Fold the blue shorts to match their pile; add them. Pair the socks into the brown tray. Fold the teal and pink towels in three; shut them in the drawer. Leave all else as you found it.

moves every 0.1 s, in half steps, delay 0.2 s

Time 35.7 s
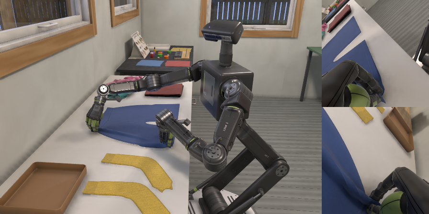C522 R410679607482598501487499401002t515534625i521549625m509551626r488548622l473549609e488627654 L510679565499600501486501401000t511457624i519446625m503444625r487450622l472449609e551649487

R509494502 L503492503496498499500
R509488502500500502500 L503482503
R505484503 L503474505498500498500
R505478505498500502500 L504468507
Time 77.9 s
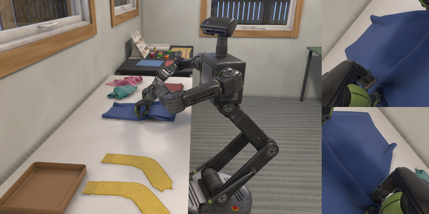C522 R478679702500600505401500489002t516530623i521547624m505546625r487547622l473549609e536627772 L471678650498600495593500463000t517452619i519436625m503441626r487446622l473444609e517625569

R504478499 L503478497500500498500
R504468499 L502468498
R502456500 L500458500i501520493
R502452498 L500452500
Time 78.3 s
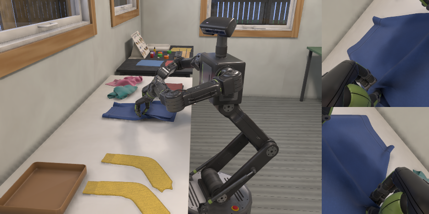C522 R478675702499600506401500489002t516530623i521547624m505547625r487547622l473549609e535626773 L472674650499600495593499464000t517452619i519436625m503441626r487446621l473444609e516623569

R502450498500500498500 L502452500m501514494r500501500
R502450498 L502452500t502479489i498520492l500501500
R502452500 L502452498m501514494e496472501
R502452500 L502452498i499521492r501501500e496468501
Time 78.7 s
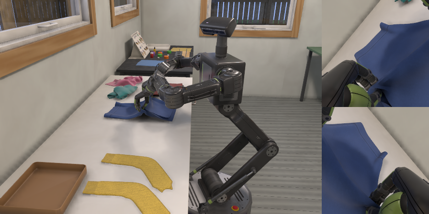C522 R478666702500600505401500489002t516530623i521547624m505546625r487547622l473549609e534623773 L471665650499600495593499464000t518452620i522437626m503441626r487446621l473444609e515618569

R504452499 L502452498t502478488m502514493e498470498
R503450497 L502452500m502514493r500502500l500501500
R502454498 L502456500
R502472498 L502472498
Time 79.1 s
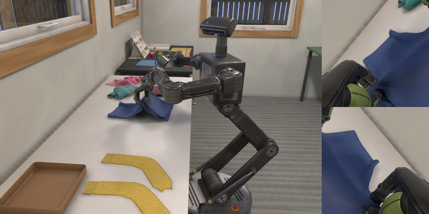C522 R478656702500600505401501489002t516530623i521547624m505546625r487547622l473549609e533621772 L471655650499600495593499464000t518451620i521437626m503442627r488447622l473445609e515612569

hold
R502496500
R502496500
hold
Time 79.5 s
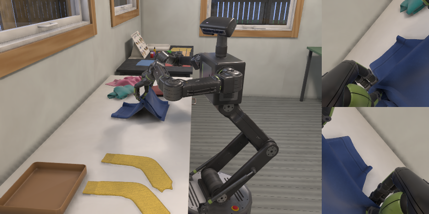C522 R478650702500600505401501489002t516530623i521547624m505546625r487547622l473549609e531620772 L471649650499600495593499463000t519451620i522437626m503442627r487448622l473446609e514609570

hold
R502474498 L502474500
R503452497 L502452500
R504444499498500502500 L504442499500500502500
R504444499 L504444499
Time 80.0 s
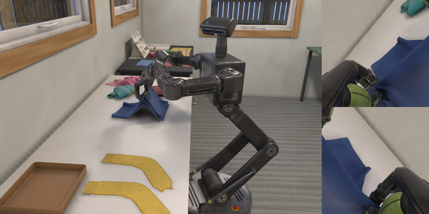C522 R478646702500600505401501489002t516530623i521547624m505546625r487547622l473549609e530619771 L471646650499600495593499464000t519451620i522437626m503442627r487448622l473446609e514608570

R504442499 L504442499
R503444497 L504444499
R503444497 L502444500
R504448499 L502448500500500502500e502464508
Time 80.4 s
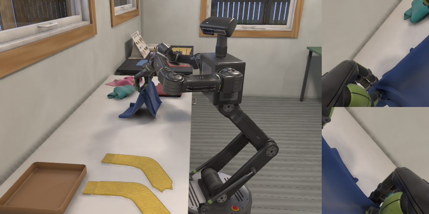C522 R478634702499600505401500489002t516530623i521547624m505547625r487547622l473549609e527617770 L472634651499600495593500463000t519451620i522437626m503442627r487448622l473446609e514602571

R504466499 L504466499e501476506
L503486497
hold
hold
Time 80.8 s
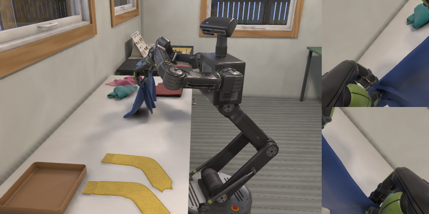C522 R478626702499600505401500489002t516530623i521547624m505547625r487547622l473549609e523614767 L472625651498600495593500463000t519451620i522437626m503442627r487448622l473446609e514596572

hold
hold
R503496497
hold
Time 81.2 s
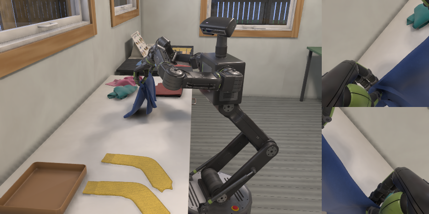C522 R478626702499600505401500489002t516530623i521547624m505547625r487547622l473549609e523614767 L472625651498600495593500463000t519451620i522437626m503442627r487448622l473446609e514596572

hold
hold
hold
hold
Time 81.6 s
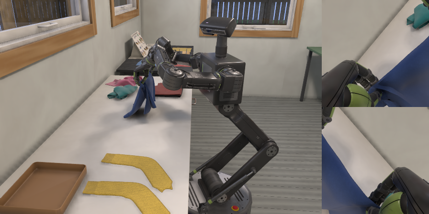C522 R478626702499600505401500489002t516530623i521547624m505547625r487547622l473549609e523614767 L472625651498600495593500463000t519451620i522437626m503442627r487448622l473446609e514596572

hold
hold
R502494498e502490502 L503494497
R502482498e500480502 L503482497e500484500
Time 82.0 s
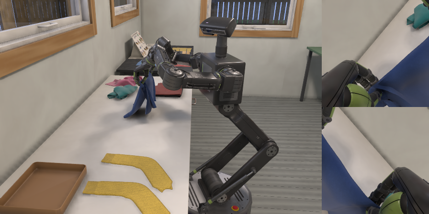C522 R478626702499600505401500489002t516530623i521547624m505547625r487547622l473549609e523614767 L472625651498600495593500463000t519451620i522437626m503442627r487448622l473446609e514596572

R503468497e500470500 L502468498e500470502
R503454497e495464497 L502454498e499462504
R502448498e495460497 L504450499e499458504
R502454500e498460498 L504456499e498460502
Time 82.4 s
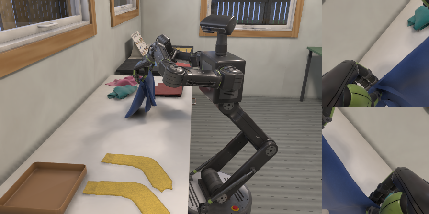C522 R478621702499600505401500489002t516530623i521547624m505547625r487547622l473549609e523611767 L472621651498600495593500463000t519451620i522437626m503442627r487448622l473446609e515592571

R504460499e500462500 L502460498e498462502
R504462499e500464500 L503460497e498464502
R503460497e500464500 L503460497e500462500
R503458497e500460500 L504458499e498460502
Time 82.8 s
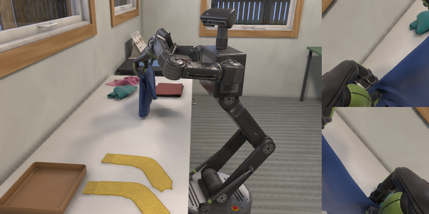C522 R478612702499600505401500489002t516530623i521547624m505547625r487547622l473549609e522602767 L472611651498600495593500463000t519451620i522437626m503442627r487448622l473446609e515583572

R502456498e500458500 L502456500e498458502
R502460500e502458502 L502460500e498460502
R504470499e507464505 L503472497e500468500
Re504480501 L503486497
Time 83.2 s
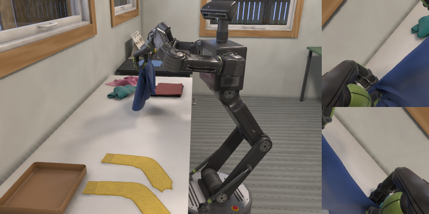C522 R478603702499600505401500489002t516530623i521547624m505547625r487547622l473549609e522593767 L472602651498600495593500463000t519451620i522437626m503442627r487448622l473446609e515575572

hold
hold
hold
hold
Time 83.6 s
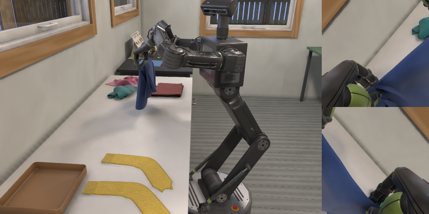C522 R478601702499600505401500489002t516530623i521547624m505547625r487547622l473549609e523588767 L472600651498600495593500463000t519451620i522437626m503442627r487448622l473446609e514570571

hold
B498497500
B494490500
B490482500
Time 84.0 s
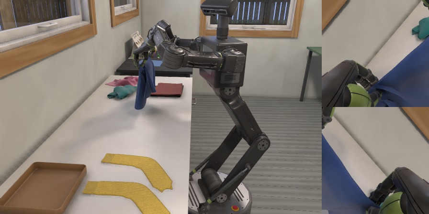C522 R478601702499600505401500489002t516530623i521547624m505547625r487547622l473549609e523589767 L472600651498600495593500463000t519451620i522437626m503442627r487448622l473446609e515570571

B485474500
B481468500
B478462500
B475456500
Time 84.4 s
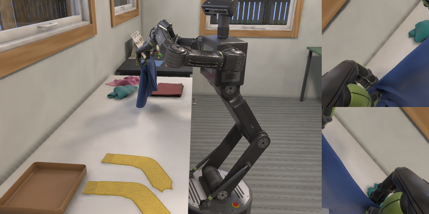C522 R482601711499600505401500489002t516530623i521547624m505547625r487547622l473549609e526588775 L475600660498600496593500463000t519451620i522437626m503442627r487448622l473446609e517570579

B471451500
B469448500
B468444500
B466442500
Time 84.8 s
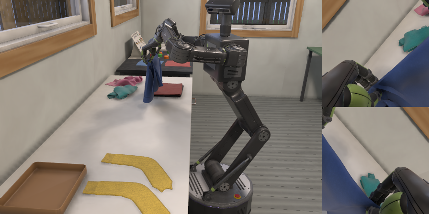C522 R490601733499600505401500489002t516530623i521547624m505547625r487547622l473549609e533588796 L483600682498600495593500463000t519451620i522437626m503442627r487448622l473446609e525570600

B466442500
B466441500
B467443500
B468446501
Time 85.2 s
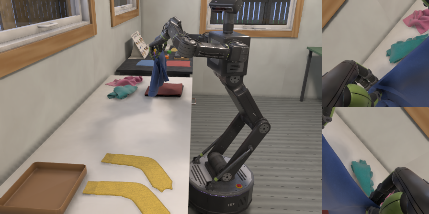C522 R500601761499600505401500489002t516530623i521547624m505547625r487547622l473549609e543588823 L493600710498600495593500463000t519451620i522437626m503442627r487448622l473446609e535570627

B470449501
B472453500
B475457500
B479463500
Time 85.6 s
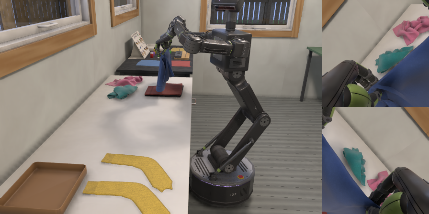C522 R509601787499600505401500488002t516530623i521547624m505547625r487547622l473549609e552589849 L503600735498600495593500464000t519451620i522437626m503442627r487448622l473446609e545570653

B482470500
B486477500
B491483500
B495491500
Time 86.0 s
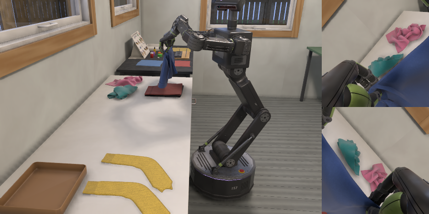C522 R515601804499600505401500489002t516530623i521547624m505547625r487547622l473549609e559589866 L509600752498600495593500464000t519451620i522437626m503442627r487448622l473446609e551570671

hold
hold
hold
hold
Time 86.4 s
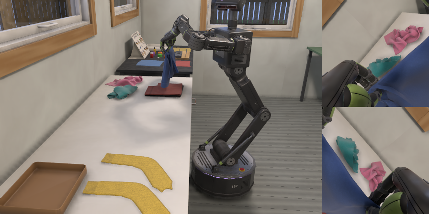C522 R517601807499600505401500488002t516530623i521547624m505547625r487547622l473549609e560589871 L510600755498600495593500464000t519451620i522437626m503442627r487448622l473446609e553570676

hold
R504498501
L503498497
hold
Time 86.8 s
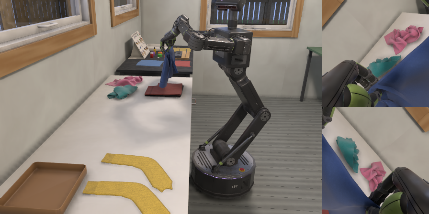C522 R517601807499600505401500488002t516530623i521547624m505547625r487547622l473549609e561589872 L510600755498600495593500464000t519451620i522437626m503442627r487448622l473446609e553570676

hold
hold
hold
hold
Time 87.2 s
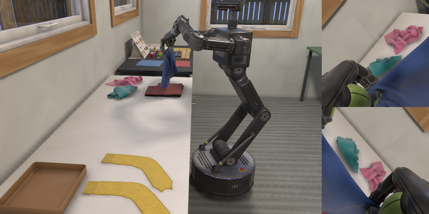C522 R517601806499600505401500488002t516530623i521547624m505547625r487547622l473549609e561589872 L510600755498600495593500464000t519451620i522437626m503442627r487448622l473446609e553570676

hold
hold
hold
hold
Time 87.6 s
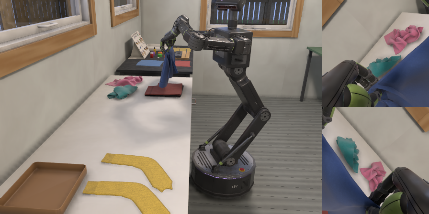C522 R517601807499600505401500488002t516530623i521547624m505547625r487547622l473549609e561589872 L510600755498600495593500464000t519451620i522437626m503442627r487448622l473446609e553570676

hold
hold
hold
hold
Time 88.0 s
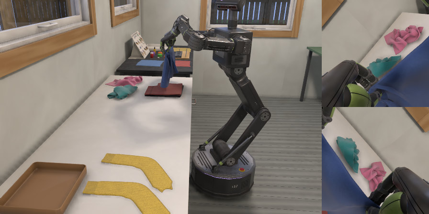C522 R517601806499600505401500488002t516530623i521547624m505547625r487547622l473549609e561589872 L510600755498600495593500464000t519451620i522437626m503442627r487448622l473446609e553570676

hold
hold
hold
hold
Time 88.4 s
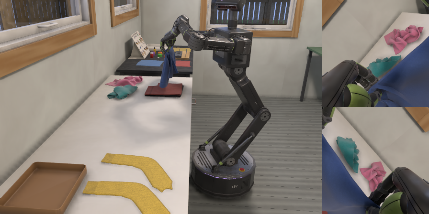C522 R517601806499600505401500488002t516530623i521547624m505547625r487547622l473549609e561589872 L510600755498600495593500464000t519451620i522437626m503442627r487448622l473446609e553570676

hold
hold
hold
hold
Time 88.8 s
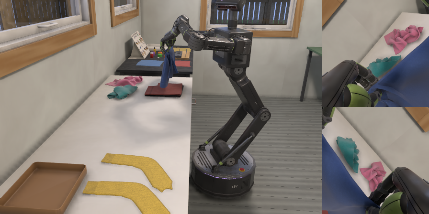C522 R517601806499600505401500488002t516530623i521547624m505547625r487547622l473549609e561589872 L510600755498600495593500464000t519451620i522437626m503442627r487448622l473446609e553570676

hold
hold
hold
hold
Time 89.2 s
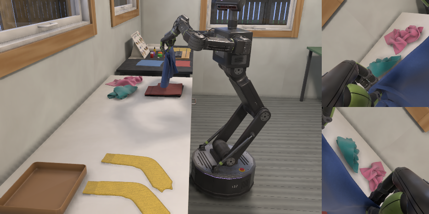C522 R517601806499600505401500488002t516530623i521547624m505547625r487547622l473549609e561589872 L510600755498600495593500464000t519451620i522437626m503442627r487448622l473446609e553570676

hold
hold
hold
hold
